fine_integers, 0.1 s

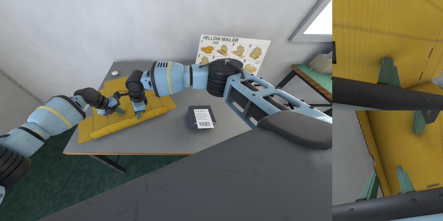R 545 -10 60, 3 18 -98, 100 2 3, 37. L 631 71 16, 10 -47 -87, 2 -88 48, 0. Base. Head -21 52. Camera 166 -27 539, 57 -22 -79, -36 -93 0
54509,-1016,6029,-21106,-21674,-2303,3651,63094,7054,1566,26412,590,1262,0,0,0,0,-3720,9132

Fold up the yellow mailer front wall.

52134,-1141,5431,-20937,-21629,-1888,1051,62795,7057,375,26550,559,1084,12,-2,3,-1,-3720,9132
